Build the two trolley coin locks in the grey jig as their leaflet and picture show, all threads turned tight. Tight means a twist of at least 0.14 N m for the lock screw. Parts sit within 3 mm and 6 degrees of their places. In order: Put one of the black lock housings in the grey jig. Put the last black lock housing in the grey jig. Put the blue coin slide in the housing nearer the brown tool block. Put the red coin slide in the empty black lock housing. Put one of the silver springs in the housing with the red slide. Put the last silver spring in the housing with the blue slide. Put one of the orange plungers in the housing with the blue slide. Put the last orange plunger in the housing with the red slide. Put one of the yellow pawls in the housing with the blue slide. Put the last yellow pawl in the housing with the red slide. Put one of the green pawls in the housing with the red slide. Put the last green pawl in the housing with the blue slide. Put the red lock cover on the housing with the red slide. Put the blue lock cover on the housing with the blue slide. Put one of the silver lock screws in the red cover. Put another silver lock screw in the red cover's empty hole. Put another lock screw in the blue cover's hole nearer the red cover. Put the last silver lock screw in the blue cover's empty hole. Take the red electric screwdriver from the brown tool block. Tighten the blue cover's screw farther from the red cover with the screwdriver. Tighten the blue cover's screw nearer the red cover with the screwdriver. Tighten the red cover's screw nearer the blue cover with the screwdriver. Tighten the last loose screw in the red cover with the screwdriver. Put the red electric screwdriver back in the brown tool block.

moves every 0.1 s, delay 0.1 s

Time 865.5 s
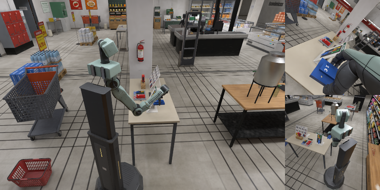C531 R539745630499600500486500599072t520509649i531599650m508600650r487552567e481731571

B500500523
R499500501 B500500527
B500500531
B500500535
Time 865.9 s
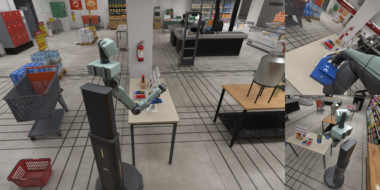C531 R532745638499600500479500598072t520509649i531599650m508600650r487552567e479731574

B500500540
Rt502518499m499491499 B500500544
B500500547
R499499500 B500500550
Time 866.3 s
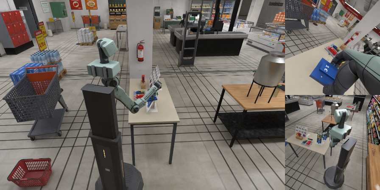C531 R518745650499600500467500594072t520508649i531599650m508600650r487552567e473731581

B500500553
B500500557
B500500560
B500500562
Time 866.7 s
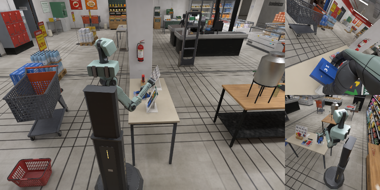C531 R497745665499600499451500587072t520508649i531599650m508599650r487552567e465731588

B500500564
B500500565
B500500567
R499499500 B500500568
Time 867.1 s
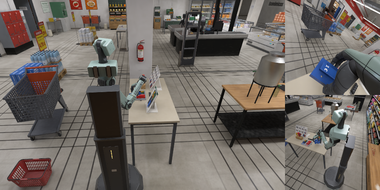C531 R469745676499600499435500576072t521508649i531599650m508599650r487552567e453731595

B500500569
B500500570
R500500500t500519499 B500500570
B500500570
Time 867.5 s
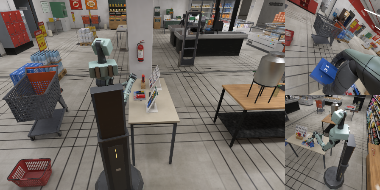C531 R433745683499600499419500558072t520508649i531599650m508599650r487552567e435731600

B500500570
B500500568
B500500567
B500500567
